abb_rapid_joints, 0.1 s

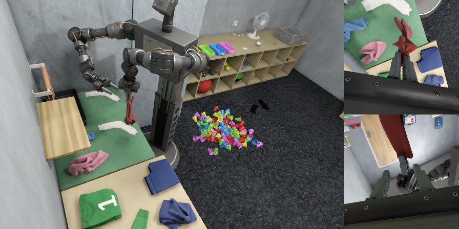R joints 63 59 -106 119 10 30 -126, 390 -113 1177, 0 100 0, -100 0 0, 49. L joints 111 1 -104 118 -68 12 51, 388 12 1189, 0 0 -100, -41 91 0, 6. Torso joints 938. Base. Camera 1138 690 2058, -65 -32 -69, -56 81 15
T_ROB_R: MoveAbsJ [63.2,58.7,-106.1,118.8,9.6,30.5,-125.7], vmax, fine, tool0;
T_ROB_R: g_MoveTo 49.2;
T_ROB_L: MoveAbsJ [111.0,0.7,-104.4,117.7,-67.8,12.0,50.9], vmax, fine, tool0;
T_ROB_L: g_MoveTo 6.0;
Set_torso [938.3];
Set_base [0.0,0.0,0.0];

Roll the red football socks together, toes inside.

T_ROB_R: MoveAbsJ [63.2,58.7,-106.1,118.7,9.7,30.5,-125.7], vmax, fine, tool0;
T_ROB_L: MoveAbsJ [109.8,0.9,-103.2,117.4,-69.5,11.6,72.3], vmax, fine, tool0;
T_ROB_L: g_MoveTo 0.0;
